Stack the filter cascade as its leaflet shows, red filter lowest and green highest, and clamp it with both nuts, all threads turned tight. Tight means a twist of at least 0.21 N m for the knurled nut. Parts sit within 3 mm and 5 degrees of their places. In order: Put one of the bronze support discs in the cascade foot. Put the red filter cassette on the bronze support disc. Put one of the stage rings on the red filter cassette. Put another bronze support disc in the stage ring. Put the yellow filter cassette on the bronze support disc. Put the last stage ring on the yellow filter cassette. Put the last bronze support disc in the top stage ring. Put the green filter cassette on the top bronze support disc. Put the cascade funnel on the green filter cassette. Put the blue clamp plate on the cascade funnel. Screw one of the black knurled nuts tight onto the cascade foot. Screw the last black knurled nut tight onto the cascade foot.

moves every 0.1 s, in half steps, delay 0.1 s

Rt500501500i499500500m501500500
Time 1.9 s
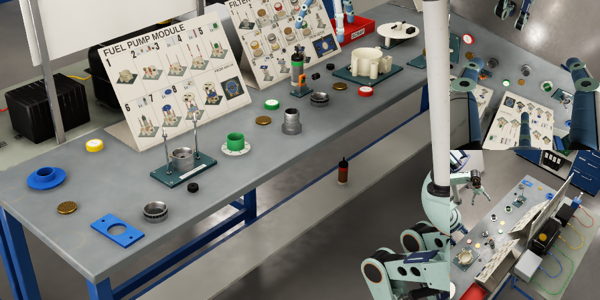C530 R559647648500600500423501436142t500418647i571541647m429541647e646599644

R503504510t500512500i490494500m510494500
R509510527500504500500
R515518547500506500500t500510499i491495499m509495499
R518524561500508500500t500507499i491495499m509495499
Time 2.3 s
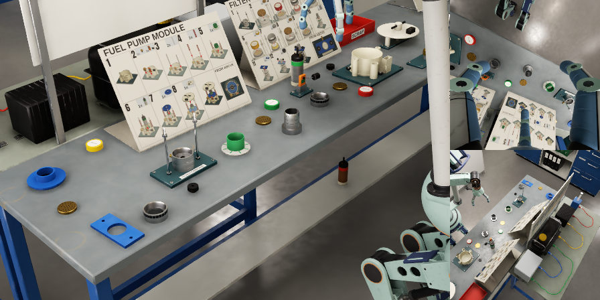C530 R560649652501600500422500438125t500429647i561535647m439535647e647598644

R522530575500512500500t500506500i490494500m510495500
R525532585503516501500t500505500i490494500m510494500
R528534590503518501500t500506500i489494500m511494500
R528536590502520499500t500507500i490494500m510494500
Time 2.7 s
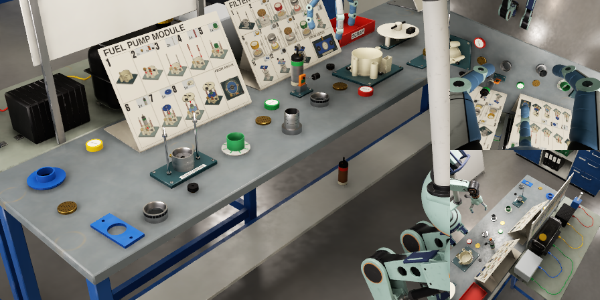C530 R566655669500600500416500446103t500437647i550529647m450529647e649598642

R525536589502520499500t500508500i490494500m510494500
R525534589502522499500t500509500i490494500m510494500
R525536589502522499500t500509500i496498500m504497500
R525540589503522501500t500509500i496498500m504497500
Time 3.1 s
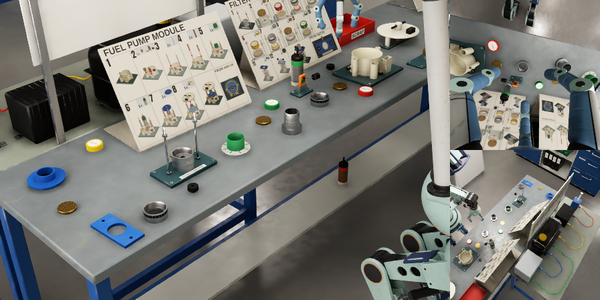C530 R572663689500600499408500460077t500447646i538522647m462522647e646598641

R526546586503522501500t500511500
R523552581502522499500t500506499i489494498m511494498
R519562574502522499500t500504500i498499500m502500500
R518574568502522499500t500508499i491495498m509495498
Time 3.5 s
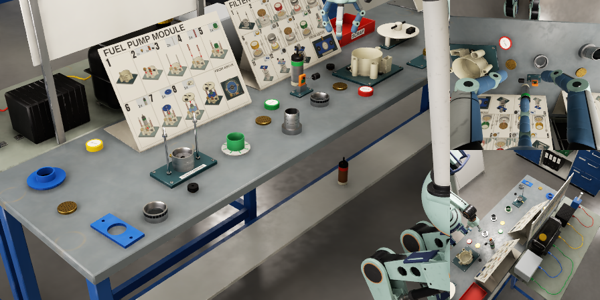C530 R578674707500600499403500475061t500458646i531518646m469518646e640599645

R515582556502518499500t500502501i504502501m496502501
R512586542502516499500
R507582528503514501500
R504574516503512501500t500499500
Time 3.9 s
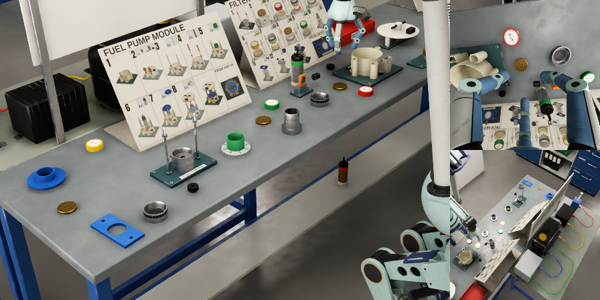C530 R581692718500600499401500489061t500461647i533519647m467519647e633602652

R502558508502508499500
R502544503502504499500
R500526500
hold
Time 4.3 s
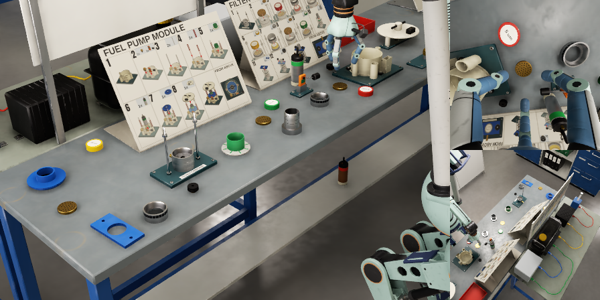C530 R582703720500600500400500494064t500460647i534520647m466520647e630604657

hold
R499502503
R499520503
R500538504
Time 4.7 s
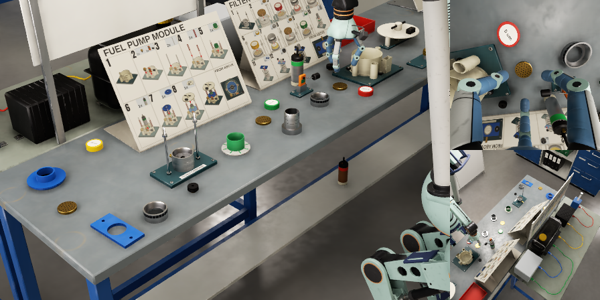C530 R582705720500600500400500494064t500460647i534520647m466520647e630604657

R501554506
R499562507
R498558505501502502500
R501548502
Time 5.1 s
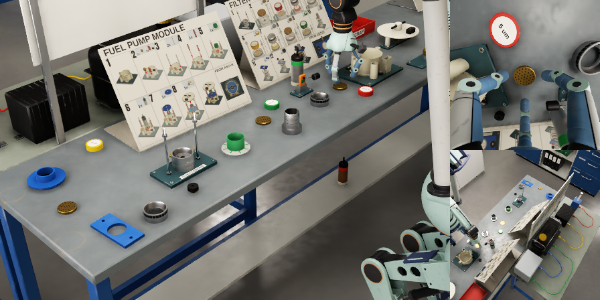C530 R582717722500600500400500494064t500460647i534520647m465520647e626606662

R503532501
R500518500
R500510500
hold
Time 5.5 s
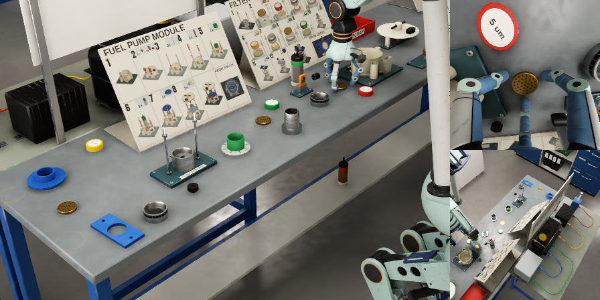C530 R582723722500600500400500495064t500460647i535520647m465520647e624608665

R500502500
hold
Rt500506500i495497500m505497500
Rt500512500i490494500m511494500
Rt500512500i490494500m511494500
Rt500512500i490494500m510494500
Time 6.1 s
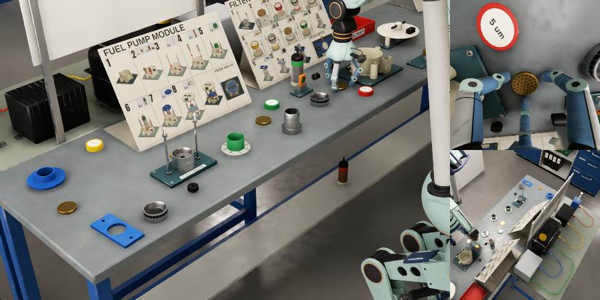C530 R582723722500600500400500495054t500465647i531518647m470517647e624608665

Rt500506498i493496498m507496497
Rt500515493i480489490m519489490
Rt500524487i470482481m530483481
Rt500523489i472484483m528484483
